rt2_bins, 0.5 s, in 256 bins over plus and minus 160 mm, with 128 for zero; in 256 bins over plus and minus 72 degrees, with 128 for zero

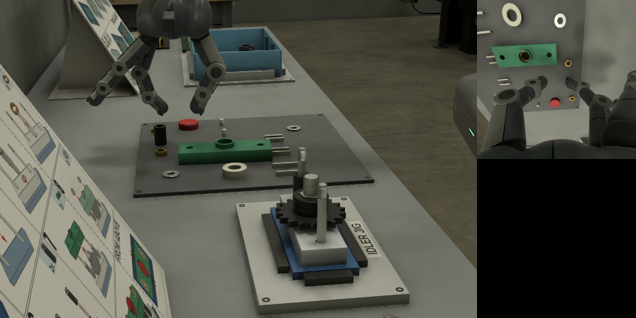R 595 -6 950, 1 0 -100, 100 8 1, 34, tips 0 -30 176, 30 125 157, 0 28 178, -30 124 157. Camera 372 994 1231, 12 -93 -35, -99 -12 -2

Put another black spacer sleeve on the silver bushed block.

0 158 106 118 128 129 129 197 128 128 128 128 128 128 128 128 128 128 128 128
